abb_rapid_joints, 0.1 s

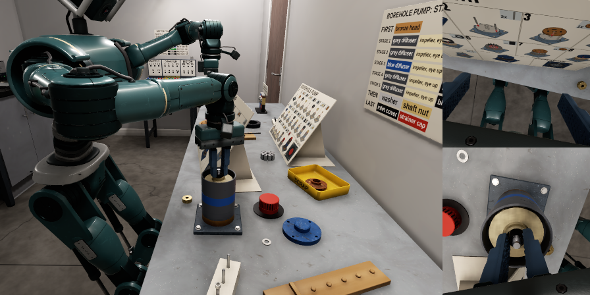R joints 90 56 -92 110 -91 89 -58, 431 -242 150, -1 0 -100, -93 -38 1, 18. L joints 116 33 -99 107 -67 89 -108, 404 101 280, 0 0 -100, 0 -100 0, 110. Torso joints 414. Base. Camera 425 -850 457, 2 93 -37, 100 -1 1
T_ROB_R: MoveAbsJ [89.8,55.5,-91.8,109.9,-90.5,88.5,-58.0], vmax, fine, tool0;
T_ROB_R: g_MoveTo 18.1;
T_ROB_L: MoveAbsJ [116.4,33.0,-99.3,107.0,-67.5,88.9,-107.9], vmax, fine, tool0;
T_ROB_L: g_MoveTo 110.0;
Set_torso [413.9];
Set_base [0.0,0.0,0.0];

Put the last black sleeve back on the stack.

T_ROB_R: g_MoveTo 33.1;
Set_base [0.2,0.0,0.0];
